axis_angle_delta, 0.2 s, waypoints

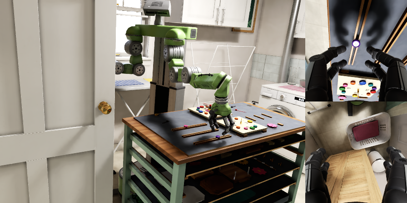R 476 -338 80, 0 0 -100, 49 87 0, 126, tips 18 -74 147, 18 74 147, -18 74 147, -18 -74 147. L 314 724 60, -19 1 -98, -7 -100 0, 43, tips 18 30 146, 18 -29 147, -18 -29 147, -18 30 146. Base. Camera 1427 1282 522, -71 -65 -27, -69 72 6

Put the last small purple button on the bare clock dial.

right position: 0.0 0.0 0.0; rotation: -0.92 0.37 0.09 0.1; thumb: 0.0 0.0 0.0; index: 0.0 0.0 0.0; middle: 0.0 0.0 0.0; ring: 0.0 0.0 0.0
left position: -0.1 0.0 -1.4; gripper: 3.2; thumb: 0.0 -0.8 0.0; index: 0.0 0.9 0.0; middle: 0.0 0.8 0.0; ring: 0.0 -0.8 0.0
base: 0.0 0.0 0.0
